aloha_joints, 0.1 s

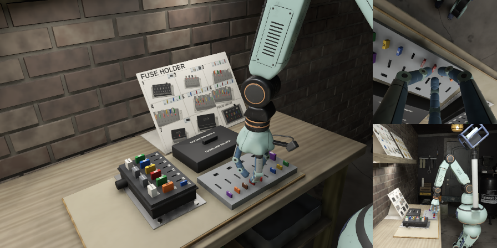R joints -16 24 136 -11 11 -69, 332 97 65, 6 1 -100, -10 100 0, 15, tips 0 -16 147, 14 8 146, -13 8 147. Torso joints 306. Base. Camera -175 546 555, 80 -41 -44, -48 -87 -6
[-0.281, 0.425, 2.366, -0.191, 0.196, -1.202, 0.11, 0.000, -0.016, 0.147, 0.014, 0.008, 0.146, -0.013, 0.008, 0.147, 0.306, 0.000, 0.000, 0.000]

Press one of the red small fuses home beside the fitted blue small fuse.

[-0.286, 0.442, 2.367, -0.262, 0.176, -1.127, 0.13, 0.000, -0.018, 0.147, 0.016, 0.009, 0.146, -0.015, 0.009, 0.147, 0.306, 0.000, 0.000, 0.000]
